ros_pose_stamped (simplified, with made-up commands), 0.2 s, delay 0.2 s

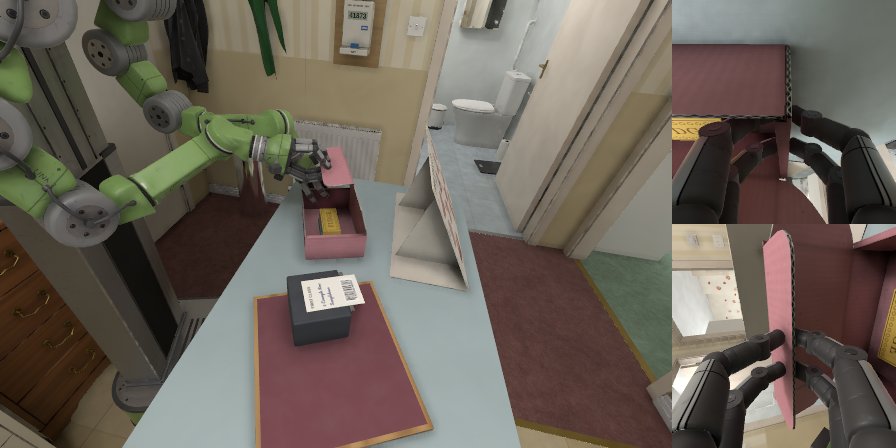R 493 -2 214, 97 -1 -25, -25 0 -97, 0, tips 18 -6 143, 18 10 146, -18 11 145, -18 -6 144. L 493 114 51, 50 0 -87, 0 100 0, 3, tips 19 9 144, 18 -10 144, -18 -9 144, -18 10 145. Base. Camera 428 -686 553, 12 79 -61, 99 -10 6
right_pose: {position: {x: 0.4933, y: -0.0020, z: 0.2136}, orientation: {x: -0.555, y: 0.562, z: -0.435, w: 0.432}}
right_gripper: {position: 0.0000}
right_thumb: {thumb_x: 0.0183, thumb_y: -0.0056, thumb_z: 0.1435}
right_index: {index_x: 0.0184, index_y: 0.0104, index_z: 0.1461}
right_middle: {middle_x: -0.0184, middle_y: 0.0108, middle_z: 0.1453}
right_ring: {ring_x: -0.0184, ring_y: -0.0055, ring_z: 0.1445}
left_pose: {position: {x: 0.4929, y: 0.1144, z: 0.0512}, orientation: {x: 0.002, y: 0.967, z: 0.000, w: 0.257}}
left_gripper: {position: 0.0033}
left_thumb: {thumb_x: 0.0186, thumb_y: 0.0093, thumb_z: 0.1443}
left_index: {index_x: 0.0184, index_y: -0.0100, index_z: 0.1443}
left_middle: {middle_x: -0.0184, middle_y: -0.0093, middle_z: 0.1442}
left_ring: {ring_x: -0.0184, ring_y: 0.0100, ring_z: 0.1446}
base: {forward: 0.0000, left: 0.0000, turn_left: 0.000}

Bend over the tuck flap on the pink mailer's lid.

right_pose: {position: {x: 0.4914, y: -0.0020, z: 0.1888}, orientation: {x: -0.615, y: 0.619, z: -0.348, w: 0.342}}
right_gripper: {position: 0.0074}
right_thumb: {thumb_x: 0.0183, thumb_y: -0.0131, thumb_z: 0.1449}
right_index: {index_x: 0.0184, index_y: 0.0156, index_z: 0.1453}
right_middle: {middle_x: -0.0184, middle_y: 0.0160, middle_z: 0.1455}
right_ring: {ring_x: -0.0184, ring_y: -0.0120, ring_z: 0.1448}
left_pose: {position: {x: 0.4933, y: 0.1141, z: 0.0519}, orientation: {x: 0.003, y: 0.966, z: -0.001, w: 0.257}}
left_gripper: {position: 0.0000}
left_thumb: {thumb_x: 0.0185, thumb_y: -0.0091, thumb_z: 0.1336}
left_index: {index_x: 0.0184, index_y: 0.0180, index_z: 0.1283}
left_middle: {middle_x: -0.0184, middle_y: 0.0188, middle_z: 0.1270}
left_ring: {ring_x: -0.0184, ring_y: -0.0191, ring_z: 0.1276}
base: {forward: 0.0001, left: 0.0000, turn_left: 0.000}
